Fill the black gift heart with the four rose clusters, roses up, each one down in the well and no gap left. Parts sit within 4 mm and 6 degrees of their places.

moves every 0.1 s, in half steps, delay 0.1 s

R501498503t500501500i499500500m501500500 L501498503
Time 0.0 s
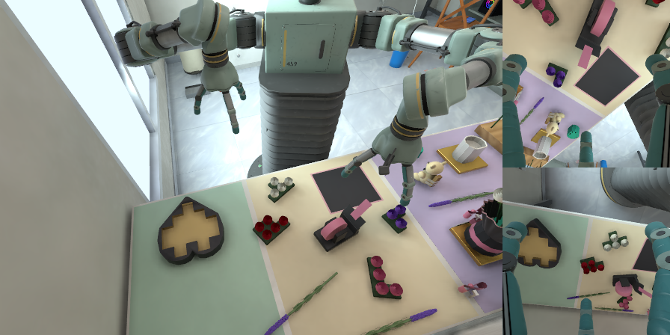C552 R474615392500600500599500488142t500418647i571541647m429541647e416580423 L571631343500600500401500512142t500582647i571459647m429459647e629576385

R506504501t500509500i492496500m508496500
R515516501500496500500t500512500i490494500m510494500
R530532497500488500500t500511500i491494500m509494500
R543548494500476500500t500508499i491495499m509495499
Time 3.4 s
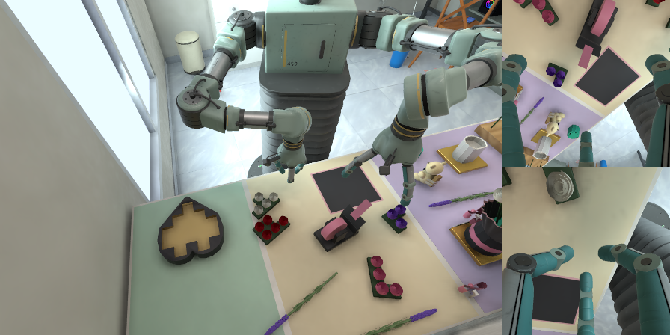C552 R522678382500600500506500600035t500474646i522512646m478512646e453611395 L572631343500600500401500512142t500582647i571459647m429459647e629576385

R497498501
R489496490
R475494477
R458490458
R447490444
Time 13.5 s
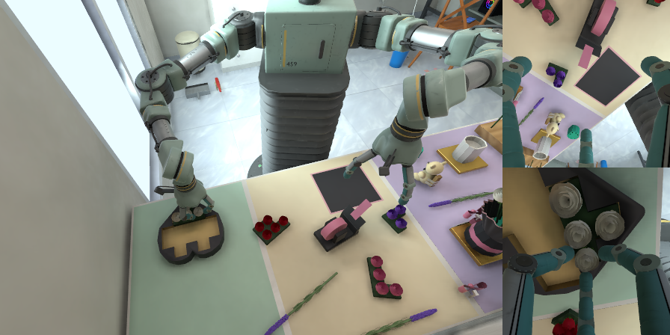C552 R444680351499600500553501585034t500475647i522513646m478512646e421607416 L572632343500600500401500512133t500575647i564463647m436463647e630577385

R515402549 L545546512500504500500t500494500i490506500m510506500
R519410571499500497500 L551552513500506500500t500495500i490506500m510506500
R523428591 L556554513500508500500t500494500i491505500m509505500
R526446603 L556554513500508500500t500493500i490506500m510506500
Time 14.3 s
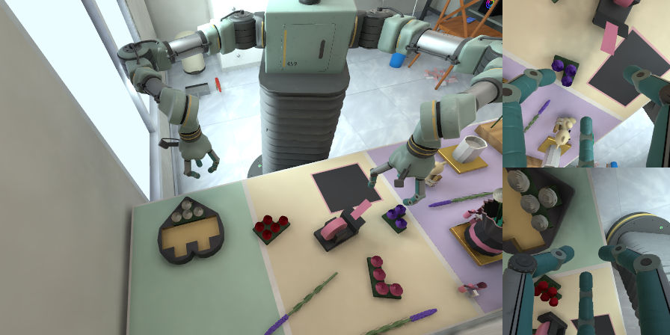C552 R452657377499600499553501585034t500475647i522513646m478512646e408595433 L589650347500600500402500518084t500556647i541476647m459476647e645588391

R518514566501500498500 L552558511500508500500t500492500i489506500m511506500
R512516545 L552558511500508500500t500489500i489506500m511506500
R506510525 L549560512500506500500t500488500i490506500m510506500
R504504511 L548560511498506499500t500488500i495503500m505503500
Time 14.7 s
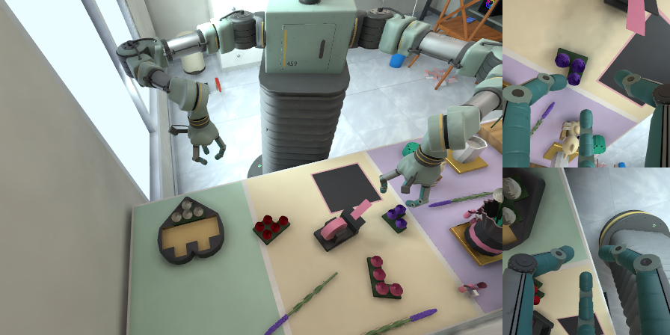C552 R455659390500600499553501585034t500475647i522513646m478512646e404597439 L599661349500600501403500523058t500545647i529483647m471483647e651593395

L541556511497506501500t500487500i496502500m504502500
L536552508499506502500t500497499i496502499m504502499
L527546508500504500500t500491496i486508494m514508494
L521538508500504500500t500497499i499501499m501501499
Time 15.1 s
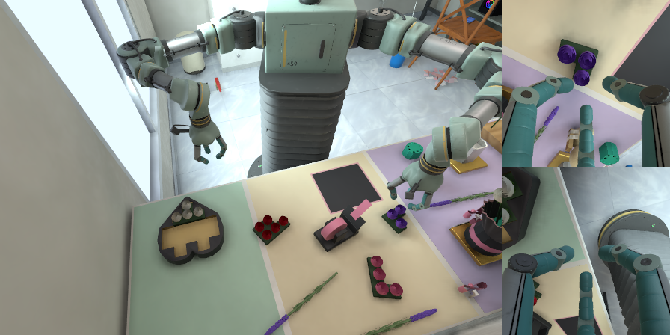C552 R455660391500600499553500585034t500475647i522513646m478512646e404598440 L606671350500600500404500527038t500530647i522487647m478487647e656599399

L514528504t500491498i492505496m508505496
L509520504500502500500t500501502i507496503m493496503
L505510503t500501501i501499501m499499501
Lt500501502i507496503m493496503
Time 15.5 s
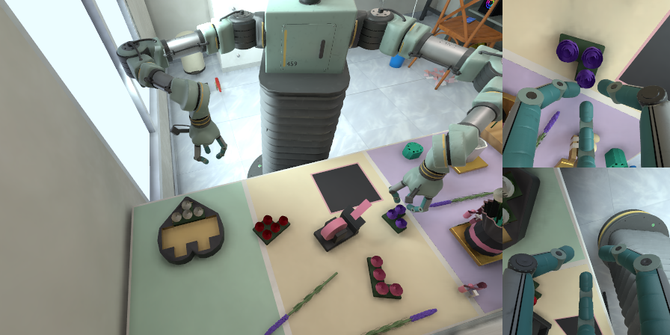C552 R455660391500600500553500585034t500475647i522513646m478512646e404598440 L609678351500600500404500529023t500524645i515491644m485491644e657602400

hold
Li503498501
hold
hold
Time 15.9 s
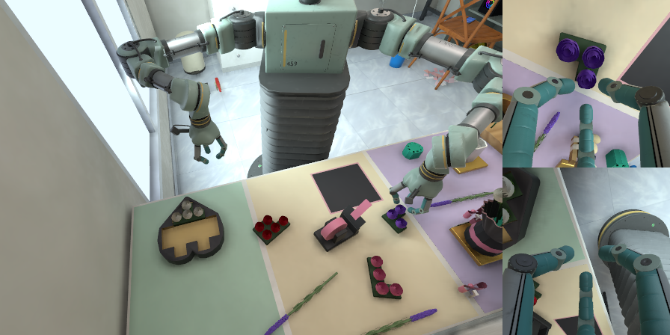C552 R455660391500600500553500585034t500475647i522513646m478512646e404598440 L610678351500600500404500529034t500525647i521487647m478487647e657602400

hold
hold
L500494504
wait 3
L500512500
L500526500
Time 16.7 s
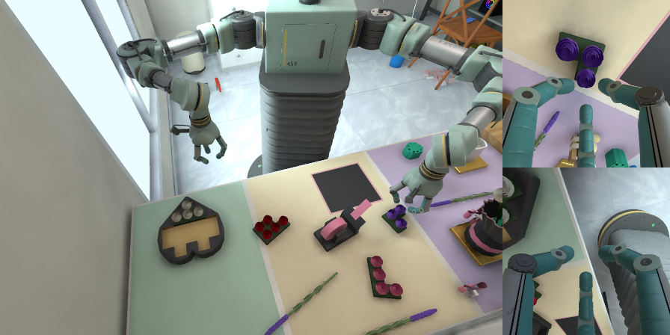C552 R455660391500600500553500585034t500475647i522513646m478512646e404598440 L610678351500600500404500529034t500525647i521487647m478487647e658602401

L500540500
L499542502
L499538502
L499530502
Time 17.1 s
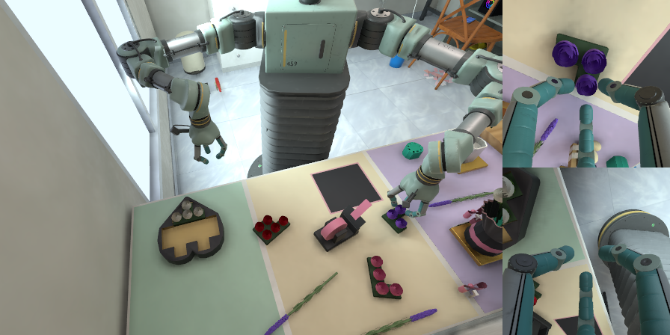C552 R455660391500600500553500585034t500475647i522513646m478512646e404598440 L610684351500600500404500528034t500525647i521487647m478487647e657605400

L501516503
hold
hold
hold
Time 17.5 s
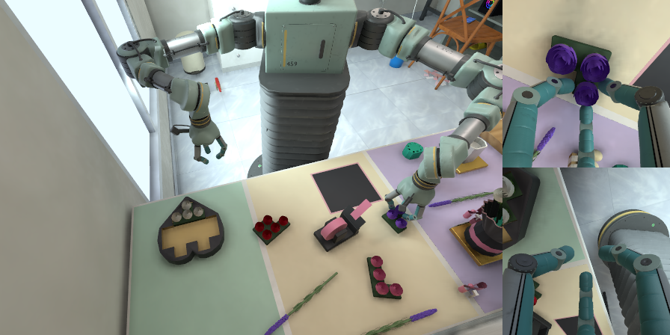C552 R455660391500600500553500585034t500475647i522513646m478512646e404598440 L610688351500600500404500529034t500525647i521487647m478487647e656607400

Lt500495500i496502500m504502500
Lt500494500i496503500m505503500
Lt500494500i495503500m505503500
Li495503500m505503500
Lt500497499i497502499m503502499
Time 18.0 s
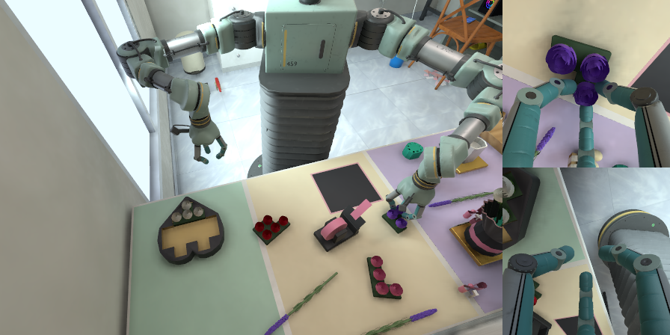C552 R455660391500600500553500585034t500475647i522513646m478512646e404598440 L610688351500600500404500529026t500520647i519489647m482489647e656607400

Lt500494497i493504496m507504496
Lt500491496i489507494m511506494
Lt500490496i488507494m512507494
hold
Lt500491496
hold
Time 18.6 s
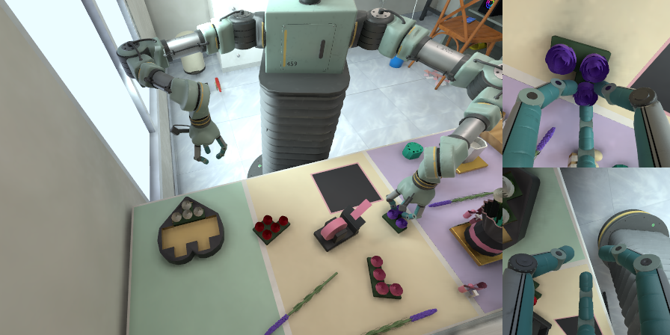C552 R455660391500600500553500585034t500475647i522513646m478512646e404598440 L610688351500600500404500529024t500519647i518489647m483490647e656607400

Lt500492496i491506495m509505495
Lt500494497i492505496m508504496
hold
L499494502
L499476502
L499454502
L500422500498490499500
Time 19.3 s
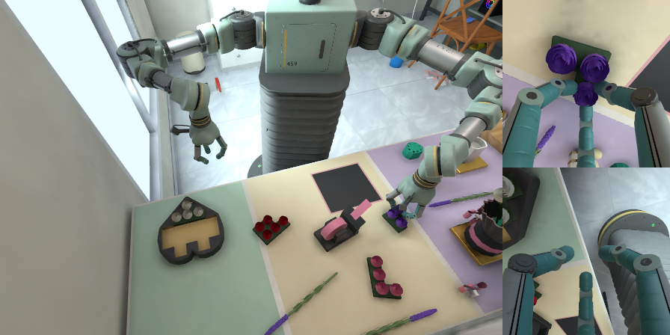C552 R455660391500600500553500585034t500475647i522513646m478512646e404598440 L610686351500600500404500529024t500520646i518489647m483490646e656607400

L499398502500480500500
L497380501500468500500
L496374503500462500500
L493372501500458500500
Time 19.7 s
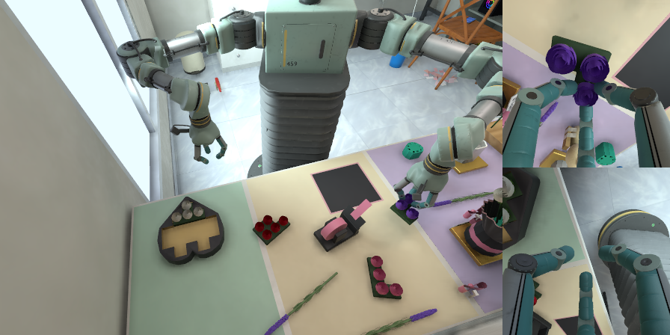C552 R455660391500600500553500585034t500475647i522513646m478512646e404598440 L609669351500600500401500516024t500520646i518489647m483490646e658599401

L489372499500458500500
L486376498500458500500
L482382496500458500500
L478398496500462500500
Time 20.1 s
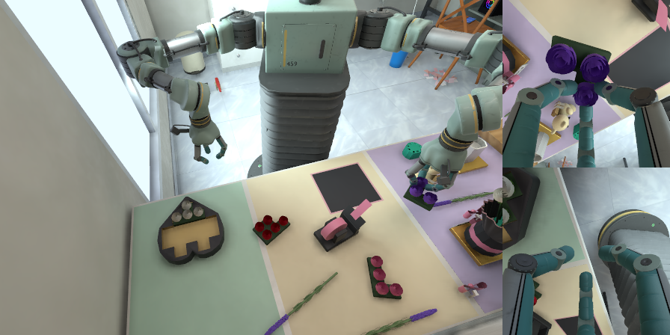C552 R455660391500600500553500585034t500475647i522513646m478512646e404598440 L607646350500600499401500489024t500520646i518489647m483490646e657589401

L473418496501470498500
L473452496501478498500
L475478497500486500500
L485496499500492500500
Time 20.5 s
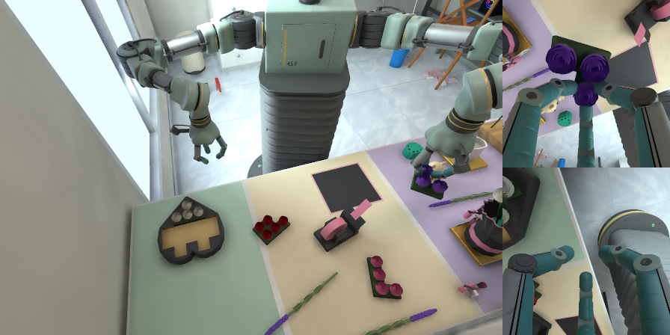C552 R455660391500600500553500585034t500475647i522513646m478512646e404598440 L603633349501600500404501471024t500520646i518489647m483490646e653581399

hold
hold
Lm507505497
hold
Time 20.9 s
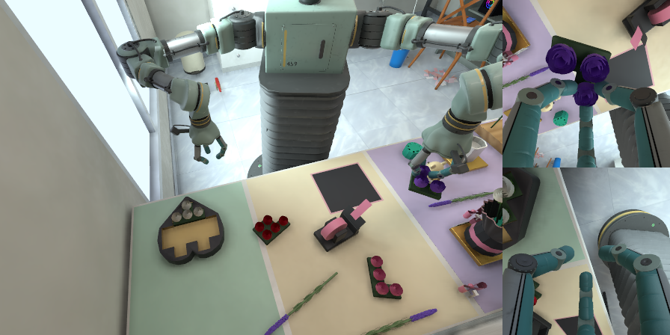C552 R455660391500600500553500585034t500475647i522513646m478512646e404598440 L601634349501600500405501469024t500520646i518489647m483490646e652581398

hold
B501499494
B504497485
B506495473
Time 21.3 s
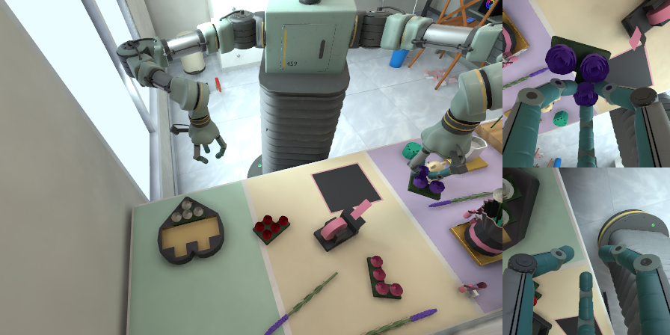C552 R454660392500600499554500584034t500475647i522513646m478512646e404598440 L600634348500600500405500470024t500520646i518489647m482490646e651581397

B509493463
B511491453
B513489444
B514487436
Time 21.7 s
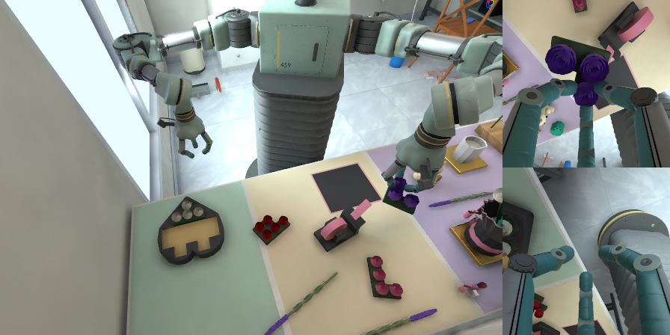C552 R440660399500600500563500577034t500475647i522513646m478512646e397598451 L580634338500600500402500482024t500520646i518489647m482490646e639581383

B516486429
L498496504 B517485424
B518484421
Li492506496m508504497 B518484419
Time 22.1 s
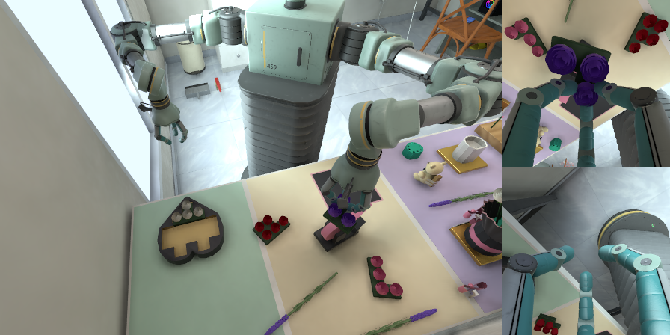C552 R418660416500600500578500562034t500475647i522513646m478512646e387598476 L541634328500600500400500503024t500520646i518489647m482490646e610581360

B518484419
B518484420
B517484423
B516485428
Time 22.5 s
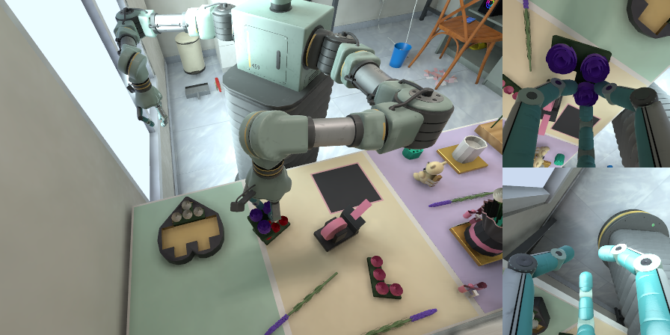C552 R397660441500600500591500542034t500475647i522513646m478512646e382598507 L496634326501600500404501527024t500520646i518490647m483490647e570581341

B515487434
B513489441
B511490449
B509492459
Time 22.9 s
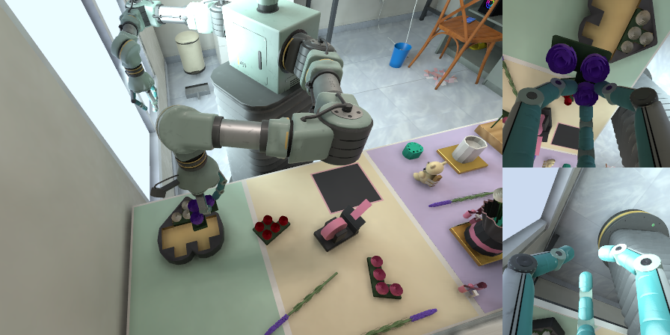C552 R386660464500600499597500524034t500475647i522513646m478512646e383598533 L461634332501600499410501544024t500520647i518490647m483490647e535581332

B507494469
B505497480
B503499491
hold
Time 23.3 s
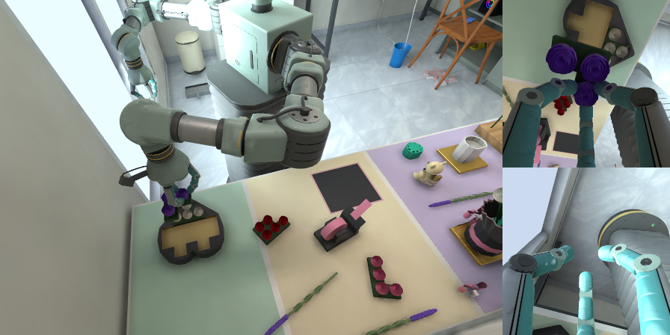C552 R382660475500600499599500516034t500475647i522513646m478512646e385598545 L446633337501600499414501552024t500520647i518490647m483490647e517581331

hold
hold
hold
hold
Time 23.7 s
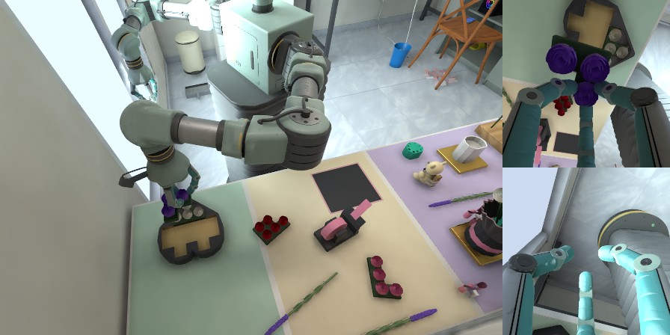C552 R383660474500600500599500516034t500475647i522513646m478512646e385598545 L447634337500600499414500551024t500520647i518490647m483490647e517581331

hold
hold
hold
L499520497
L494546495
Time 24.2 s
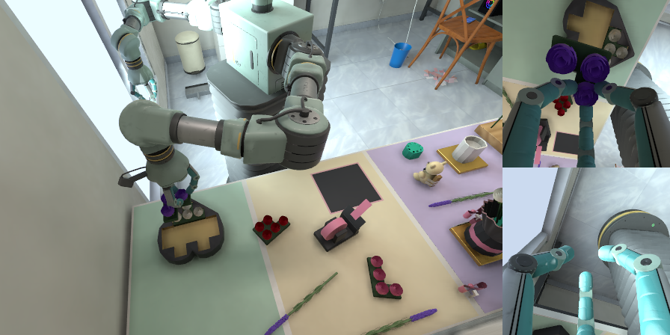C552 R382660474500600500599500516034t500475647i522513646m478512646e385598545 L447634337500600499414501552024t500520647i518490647m483490647e517581331

L487580490
L482604487
L481620484m507505497
L481624484501498503500
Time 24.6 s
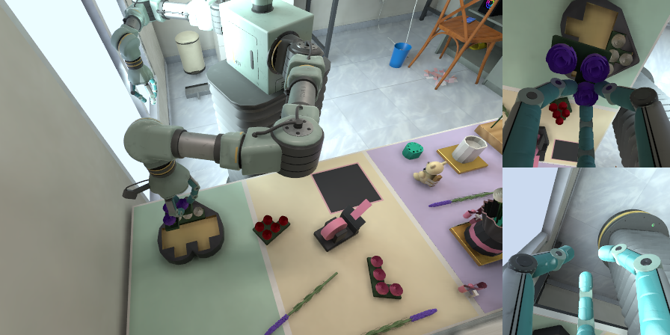C552 R382660474500600500599500516034t500475647i522513646m478512646e385598545 L444646335501600500414501552024t500520647i518490647m483490647e515588330

L484618488t500492497i490506495m509506496
L486604491t500491497i489507495m510507495
L492580494t500491496i489507494
L497556496
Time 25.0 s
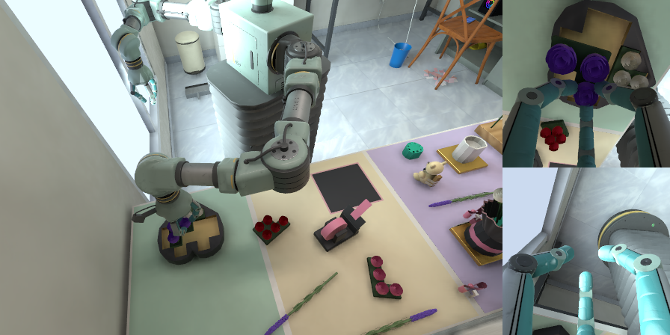C552 R382660474500600500599500516034t500475647i522513646m478512646e385598545 L441668333500600500414500551024t500520647i518490646m483490647e511600330

L501530498
hold
hold
hold
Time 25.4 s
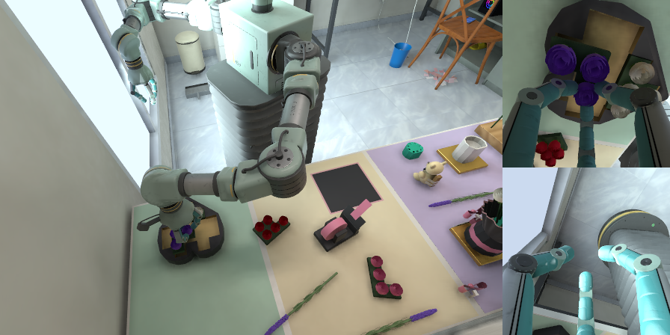C552 R382660474500600500599500516034t500475647i522513646m478512646e385598545 L440676332500600500414500551024t500520647i517490646m482491646e510604331

hold
L502500501502500501500
L502506501503500499500
L502508501
L502510501503502499500
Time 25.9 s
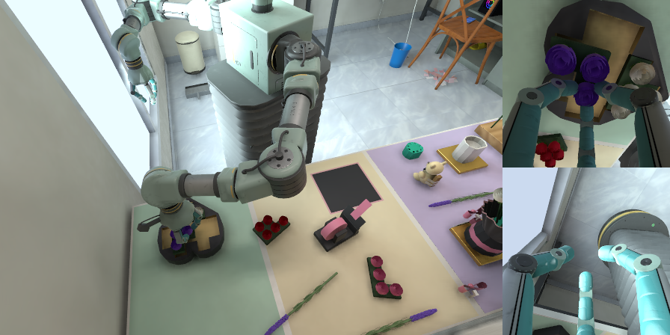C552 R382660474500600500599500516034t500475647i522513646m478512646e385598545 L440676332500600501414499551024t500520647i517490646m482491646e510605331

L502510501i490507495m511506495
L502510501
L502508501
L502508501
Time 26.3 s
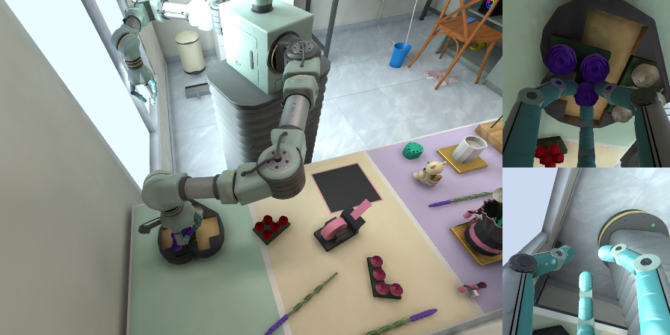C552 R382660474500600500599500516034t500475647i522513646m478512646e385598545 L440679332500600502414499551024t500520646i517490646m483491646e510606331

L502508501
L502508501
L503508499
L503510499
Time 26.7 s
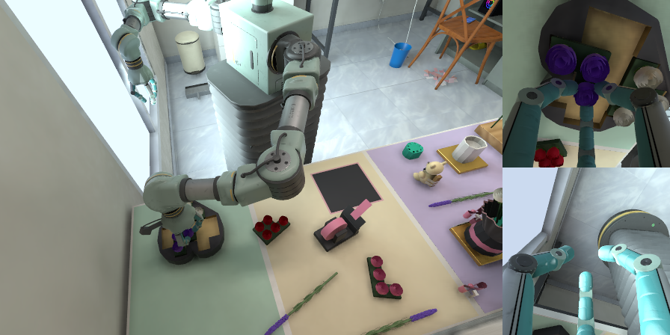C552 R382660474500600500599500516034t500475647i522513646m478512646e385598545 L440681332500600502414499551024t500520646i517490646m483491646e510607331

L503510499
L503508499
L503504499
hold
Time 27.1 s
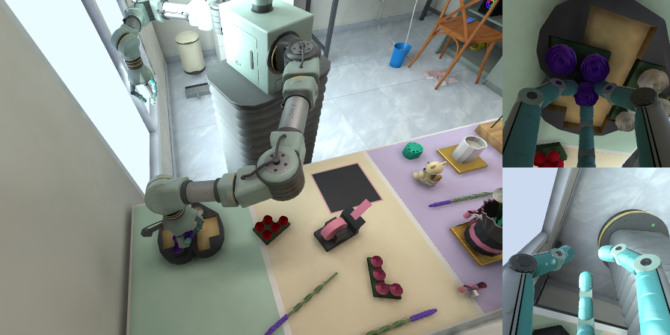C552 R382660474500600500599500516034t500475647i522513646m478512646e385598545 L440683331500600502414499551024t500520646i517490646m483491646e509608331

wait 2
Lt500495499i495504498m506503498
Lt500499500i499500500m501500500
Lt500501500i501499500m499499500
Lt500503500i502499500m498499500
Lt500504499i503499499m497498499
hold
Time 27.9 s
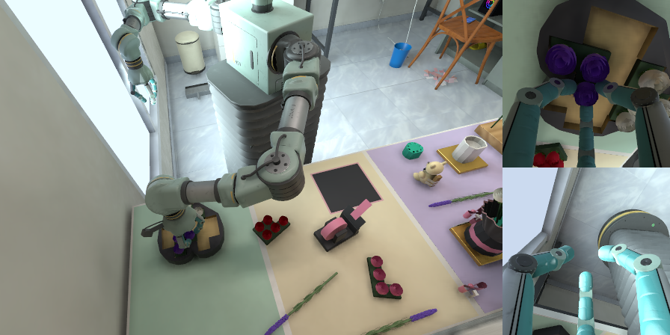C552 R382660474500600500599500516034t500475647i522513646m478512646e385598545 L440683331500600502414499551028t500522647i519489647m481489647e509608331

Lm498499500
Lt500501500i501499500
Lm499499500
Li500499501
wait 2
L502478501
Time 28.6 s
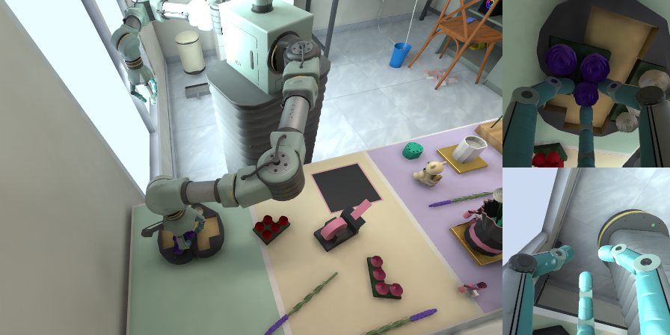C552 R382660474500600500599500516034t500475647i522513646m478512646e385598545 L440683331500600502414499551034t500525646i522487647m478487646e509608331

L504460502500498500500
L522448506500490500500
L543452512500478500500
L566462516500456500500
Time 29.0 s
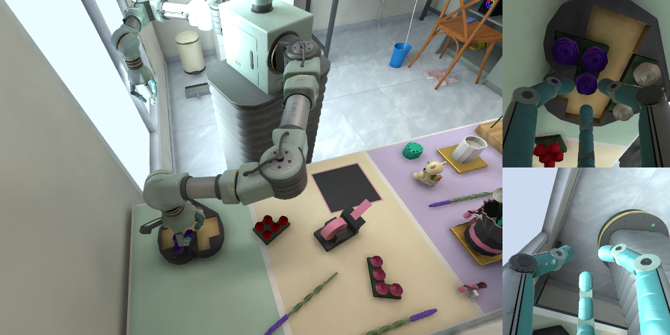C552 R382660474500600500599500516034t500475647i522513646m478512646e385598545 L442677332500600502413499548034t500525646i521487647m478487646e511606330

L578474517500436500500
L588484520501424498500
L590488520501418498500
L592492521501416498500
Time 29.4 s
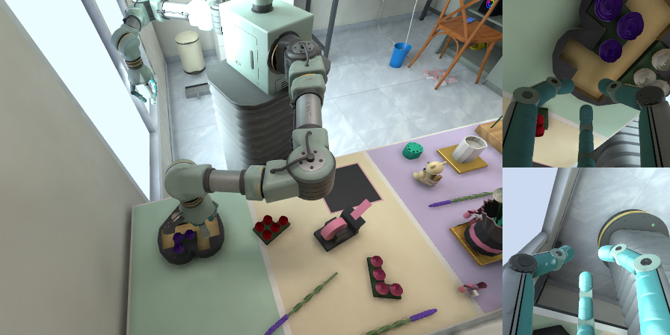C552 R382660474500600500599500516034t500475647i522513646m478512646e385598545 L456673335499600502401499512034t500525646i521487647m478487646e524604328

L592494521500416500500
L591498523501416498500
L592500521501416498500
L589502522499414497500
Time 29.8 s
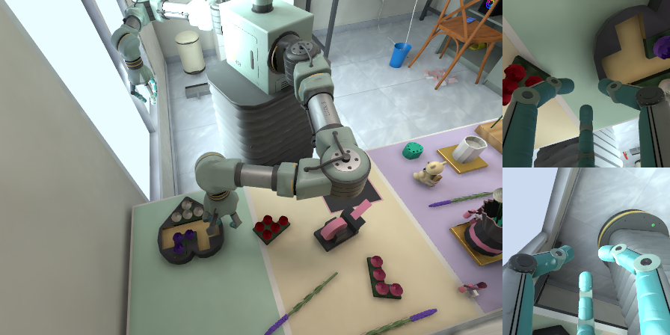C552 R382660474500600500599500516034t500475647i522513646m478512646e385598545 L472672338499600501408499461034t500525646i521487647m478487646e541605329

L592506521499414497500
L589508522499416497500
L587512521500418500500
L581516521500422500500
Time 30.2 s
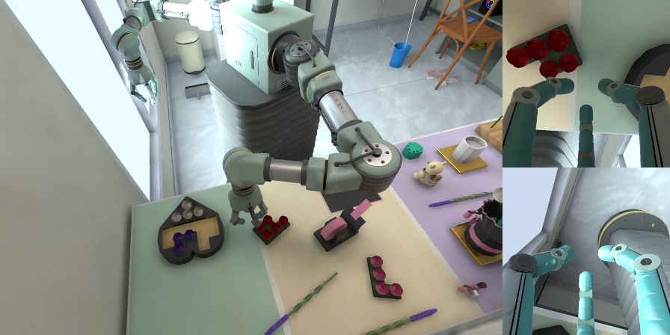C552 R382660474500600500599500516034t500475647i522513646m478512646e385598545 L488673342500600500440500420034t500525646i521487647m478487646e556605332

L572520516498430499500
L554520512499446497500
L536518508501462498500
L517510506500478500500
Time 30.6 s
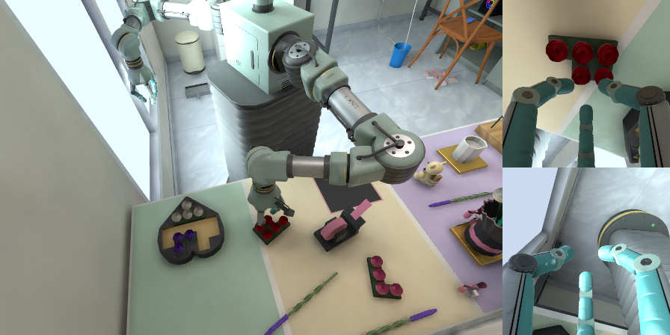C552 R383660474500600500599500516034t500475647i522513646m478512646e385598545 L500677344500600500477500403034t500525646i521487647m478487646e568604336

L509504504500490500500
hold
hold
hold
L501510503
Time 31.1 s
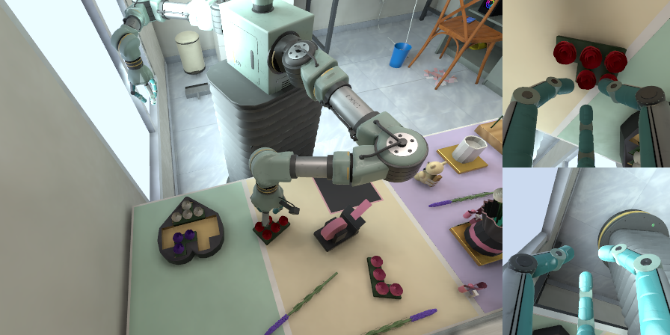C552 R382660474500600500599500516034t500475647i522513646m478512646e385598545 L502678345500600500483500401034t500525646i521487647m478487646e570604337

L501522503
L501536503
L501542503
L501538503
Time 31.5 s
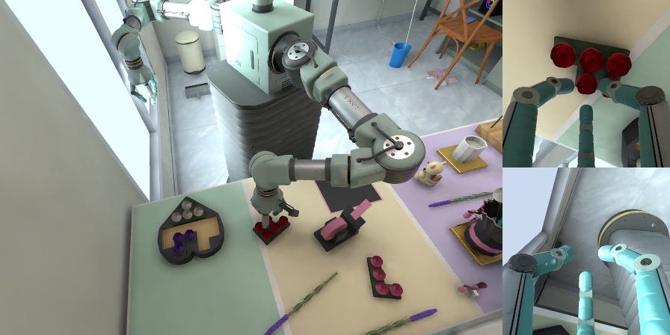C552 R382660474500600500599500516034t500475647i522513646m478512646e385598545 L502683345500600500483500401034t500525646i521487647m478487646e569605337

L503528504
L502514501
hold
hold
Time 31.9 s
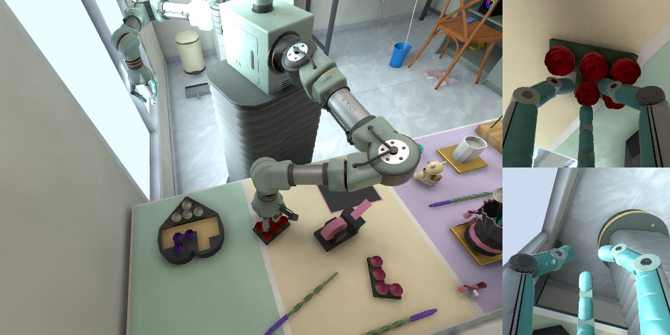C552 R382660474500600500599500516034t500475647i522513646m478512646e385598545 L502688345500600500483500401034t500525646i521487647m478487646e568607336

hold
Lt500497500i496503500m503502500
Lt500496500m504502500
Lt500496500i495503500
Lt500496500i495503500m504502500
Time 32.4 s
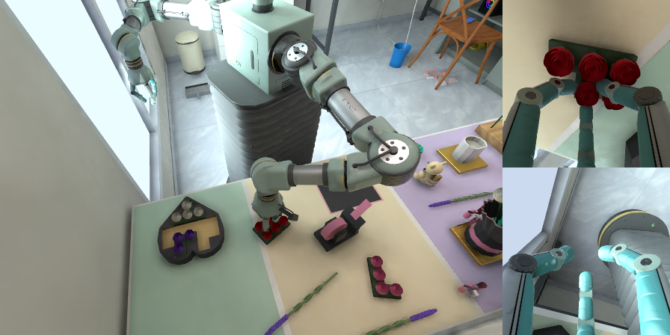C552 R382660474500600500599500516034t500475647i522513646m478512646e385598545 L502688345500600500483500401028t500522646i518489647m481489646e568607336

Lt500501500i499501499m500501500
Lt500497499i495503497m504503498
Lt500493497i491505495m509505496
Lt500491496i489506494m511506494
Lm511505495
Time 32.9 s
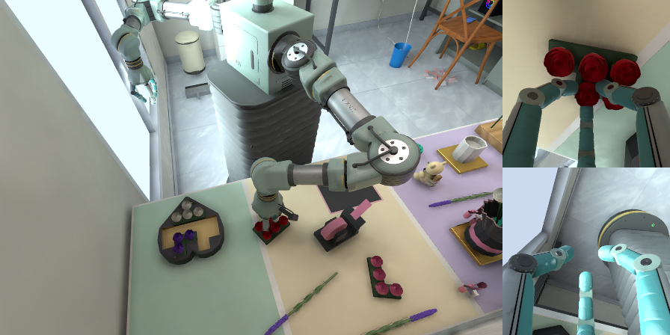C552 R382660474500600500599500516034t500475647i522513646m478512646e385598545 L502688345500600500483500401025t500521646i517490646m482490646e568607336

Li490506495
Lt500495498i493504497m506503497
hold
hold
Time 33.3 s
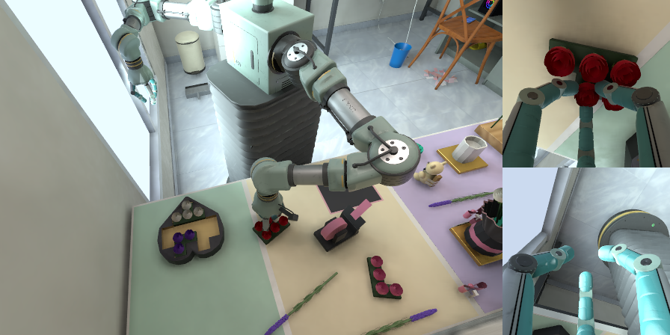C552 R382660474500600500599500516034t500475647i522513646m478512646e385598545 L502688345500600500483500401024t500521646i517491646m482490646e568607336

L497478501500504500500m506504497
L494456499500512500500
L484440497500530500500
L475440497500550500500
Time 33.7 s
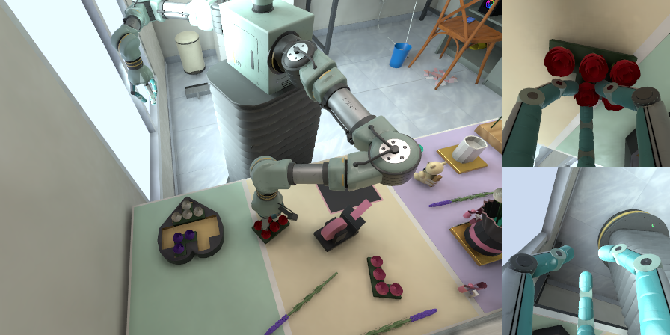C552 R382660474500600500599500516034t500475647i522513646m478512646e385598545 L501685345500600500481500402025t500521646i517490646m482490646e568606336

L462444495500566500500
L453450491500576500500t500493497i491505496m508505496
L445458490500578500500i490506496m509505496e446496479
L442464488500580500500t500492497i490506495m510506496
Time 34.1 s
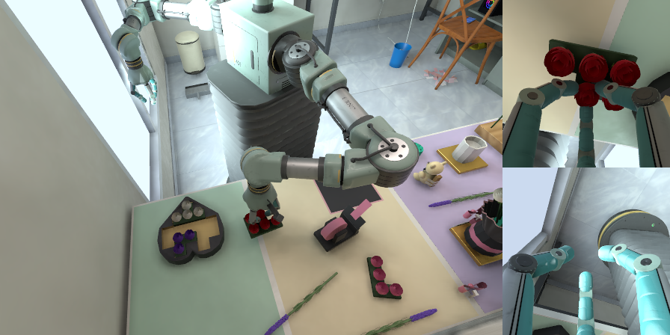C552 R382660474500600500599500516034t500475647i522513646m478512646e385598545 L495676344500600500447500415024t500521646i517490646m482490646e564605334

L439472489500580500500
L437478488500580500500
L435482487500580500500
L435486487498580499500
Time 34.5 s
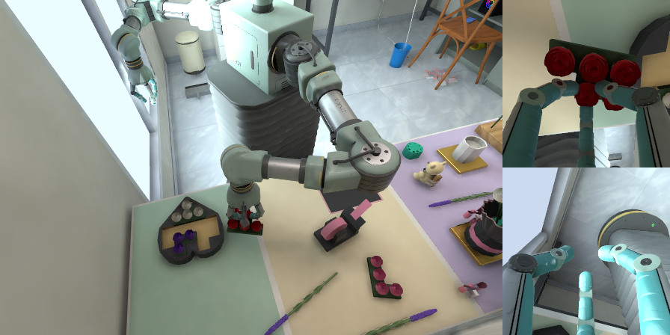C552 R382660474500600500599500516034t500475647i522513646m478512646e385598545 L484670341500600500413500450024t500521646i517491646m482490646e553604331

L433490486498580499500
L433494486500580500500
L433498486500580500500
L435502487499578502500
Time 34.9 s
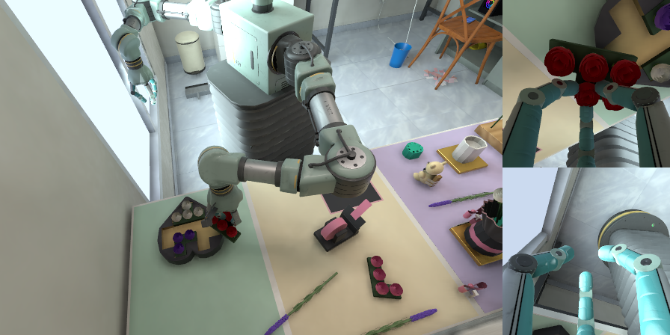C552 R382660474500600500599500516034t500475647i522513646m478512646e385598545 L472669339501600500400501498024t500521646i517491646m482490646e541604329

L441508490499572502500
L450510489499564502500
L464512492500550500500
L478510496500536500500
